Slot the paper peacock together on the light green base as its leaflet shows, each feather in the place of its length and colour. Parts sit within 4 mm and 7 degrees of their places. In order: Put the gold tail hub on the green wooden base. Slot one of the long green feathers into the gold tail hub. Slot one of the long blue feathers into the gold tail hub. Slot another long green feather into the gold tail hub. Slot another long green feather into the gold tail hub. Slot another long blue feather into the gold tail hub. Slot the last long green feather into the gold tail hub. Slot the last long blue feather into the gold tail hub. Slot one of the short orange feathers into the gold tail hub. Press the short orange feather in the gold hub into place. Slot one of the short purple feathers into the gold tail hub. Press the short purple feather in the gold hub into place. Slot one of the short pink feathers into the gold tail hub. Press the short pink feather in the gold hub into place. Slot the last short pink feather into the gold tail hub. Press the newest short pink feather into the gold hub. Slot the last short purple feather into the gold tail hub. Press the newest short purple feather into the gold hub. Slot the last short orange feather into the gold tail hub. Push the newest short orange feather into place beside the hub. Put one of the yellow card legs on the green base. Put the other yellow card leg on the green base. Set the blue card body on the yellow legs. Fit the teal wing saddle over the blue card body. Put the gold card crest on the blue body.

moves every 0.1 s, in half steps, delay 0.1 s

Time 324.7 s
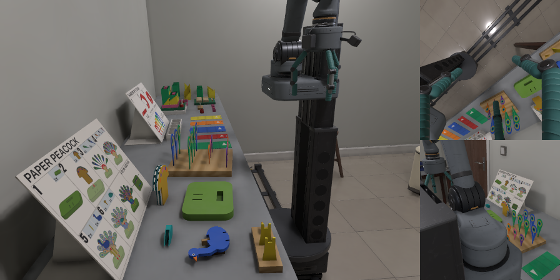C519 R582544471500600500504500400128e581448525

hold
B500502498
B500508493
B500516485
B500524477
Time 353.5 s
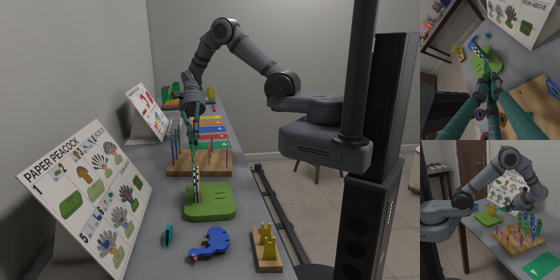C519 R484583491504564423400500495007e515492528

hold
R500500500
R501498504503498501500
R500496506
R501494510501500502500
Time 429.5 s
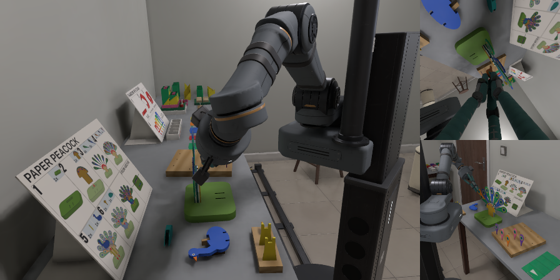C519 R497572414482560578403504475007e540500399

R482534516502506512500
R486520523
R494510514
R498504507
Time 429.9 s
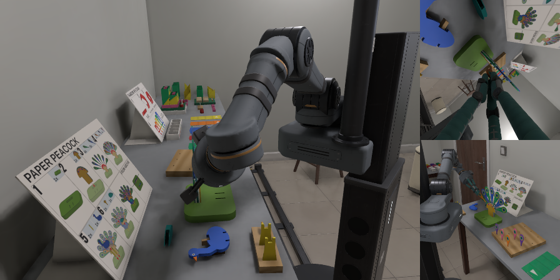C519 R495579414482555581402492483007e537508395

R500504506
hold
hold
hold
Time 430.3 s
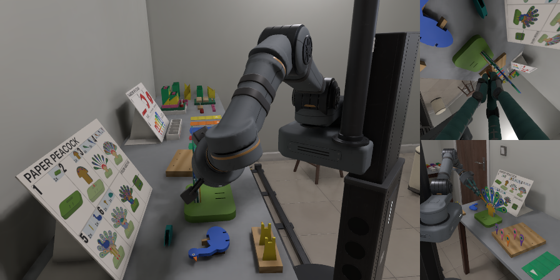C519 R495580415481556581402492483007e537507396

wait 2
R498502501
R497504503
R495504504
R495504504
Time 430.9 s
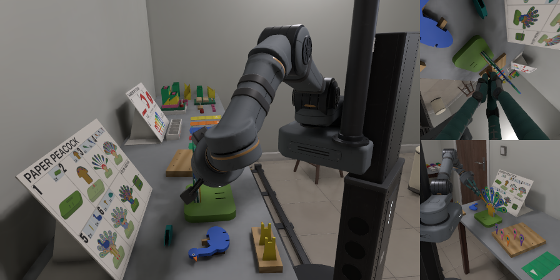C519 R494580416481556581402492483007e536507396

R497504503
R499504503
R499502503
R499502504
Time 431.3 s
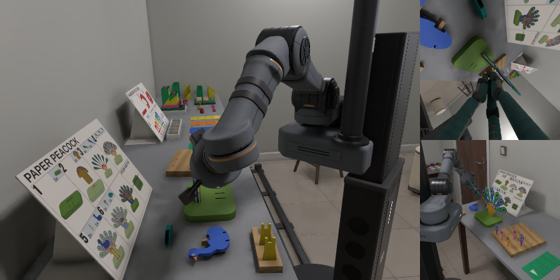C519 R493581416481556581402492483007e536507396

R499502504
R499502504
R499502504
R499504504
